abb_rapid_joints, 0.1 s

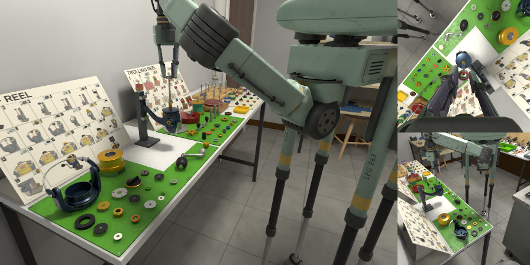R joints 4 122 70 89 57 107 -3, 469 -392 295, 0 0 -100, 98 -20 0, 23. Torso joints 605. Base. Camera 791 367 431, -46 -79 -41, -87 50 1
MoveAbsJ [4.2,121.6,70.5,89.3,57.2,107.0,-2.7], vmax, fine, tool0;
g_MoveTo 23.2;
Set_torso [604.6];
Set_base [0.0,0.0,0.0];

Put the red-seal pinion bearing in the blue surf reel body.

MoveAbsJ [3.5,120.1,71.3,92.1,58.1,104.8,-3.6], vmax, fine, tool0;
g_MoveTo 17.7;
Set_base [0.0,-0.2,0.0];
